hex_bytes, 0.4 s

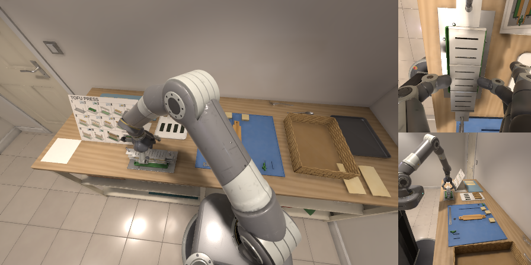R -278 774 404, 0 100 1, 10 -1 99, 47, tips 0 -37 160, 30 98 175, 0 34 162, -30 95 176. Base. Head 10 55. Camera 873, 0 82 57, 100 0 0

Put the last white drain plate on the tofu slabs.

80080485B800800800A4780078386180080080080089C86F800800800800800800800800
